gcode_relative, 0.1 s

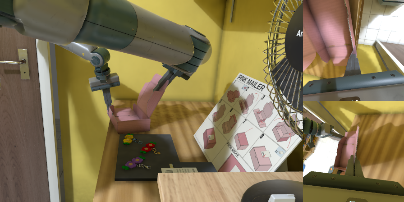R 755 7 151, -17 57 -80, 76 -44 -47, 2. L 685 234 30, 26 7 -96, -84 51 -19, 0. Base. Camera -41 -614 416, 74 60 -30, 64 -77 5

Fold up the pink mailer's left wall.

T1 G91 G1 X0.0 Y0.0 Z0.0 A0.0 B0.0 C0.0 S0.0
T2 G91 G1 X1.8 Y-12.9 Z0.5
